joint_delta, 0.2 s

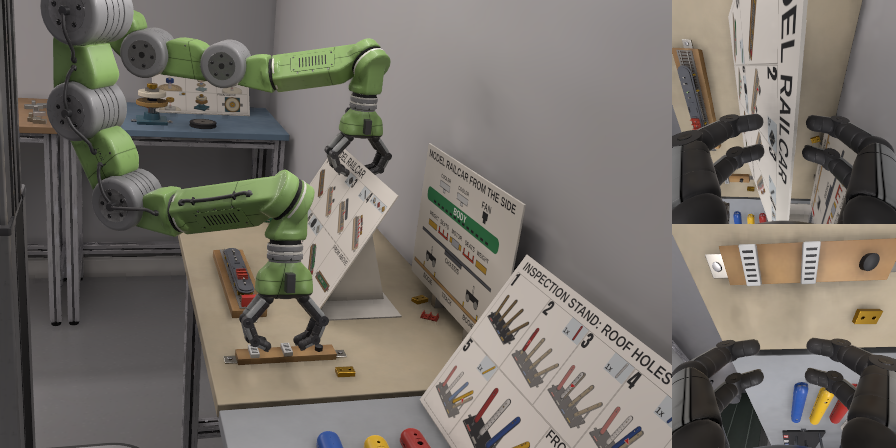R joints 35 -1 18 91 124 123 100, 392 -484 65, -1 -27 -96, 100 -1 -1, 45, tips 18 -31 130, 18 30 131, -18 30 130, -18 -31 130. L joints -22 49 27 28 133 131 -25, 644 -26 236, 0 0 -100, 100 1 0, 42, tips 18 29 131, 18 -29 131, -18 -29 131, -18 28 130. Torso joints 831. Base. Camera 121 -1563 681, 29 90 -33, 96 -27 9

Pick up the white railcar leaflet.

Rt500500500i500500500m500500500r500500500 L500500500500500500500492t500496500i500505500m500505500r500495500
